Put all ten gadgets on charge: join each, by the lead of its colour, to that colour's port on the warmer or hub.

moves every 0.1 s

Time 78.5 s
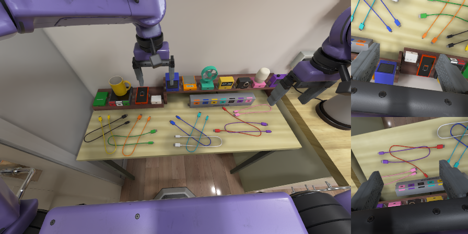C556 R592580319500600500400500493094e635558255 L486579339500600500400500493094e439509272 E497556

hold
E492499
E471497
E439494
E405490
E376487
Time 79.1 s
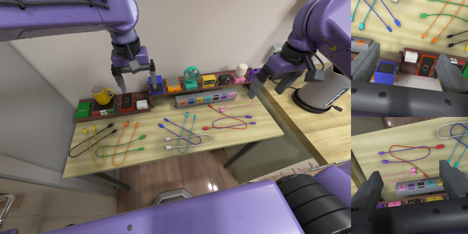C554 R573580334500600500403500474094e628558280 L466580334500600500403500474094e433509258 E486555

E355485
E346484
E348484
E362485
E386488
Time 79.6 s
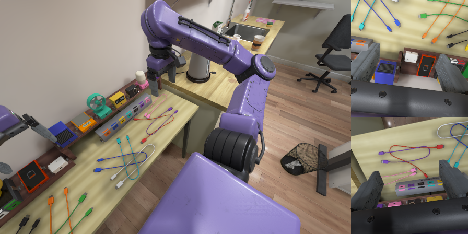C550 R482582352500600500448500415094e560560351 L405581277500600500448500415094e434511200 E442550

E419491
hold
hold
hold
hold
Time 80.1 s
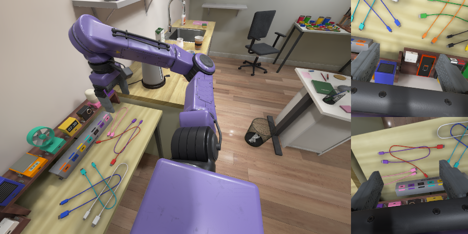C548 R449583341500600500474500404094e524560361 L396582248500600500474500404094e445511181 E426549

hold
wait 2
R500498500 L500498500
R500492500e500492500 L500492500e500492500
R500483500e500483500 L500483500e500483500
R500475500e500475500 L500475500e500475500
